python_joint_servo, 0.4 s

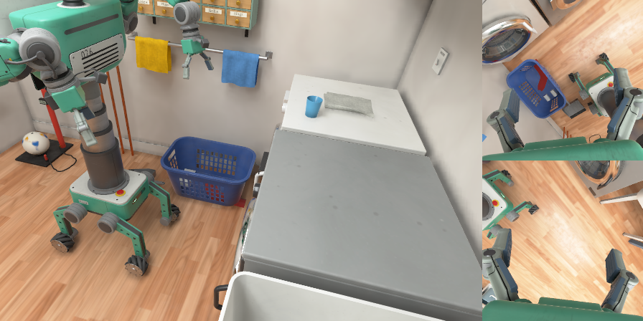R joints 153 84 46 130 -76 -86 5, 366 -410 1019, 20 16 -97, 63 -78 0, 116. L joints 161 -11 19 117 8 -27 -6, 449 109 1000, 24 -9 -97, -37 -93 -1, 116. Torso joints 263. Base. Camera 884 -955 1455, -17 78 -60, 96 27 7
right.servo_j([2.676, 1.473, 0.801, 2.261, -1.319, -1.508, 0.093])
right.gripper.move(0.116)
left.servo_j([2.815, -0.193, 0.333, 2.049, 0.137, -0.464, -0.106])
left.gripper.move(0.116)
torso.move(0.263)
base.move(0.000, 0.000, 0.000)

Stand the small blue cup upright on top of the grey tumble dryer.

right.servo_j([2.678, 1.475, 0.801, 2.263, -1.319, -1.510, 0.093])
left.servo_j([2.817, -0.193, 0.334, 2.051, 0.137, -0.465, -0.106])
base.move(0.119, 0.009, 0.025)
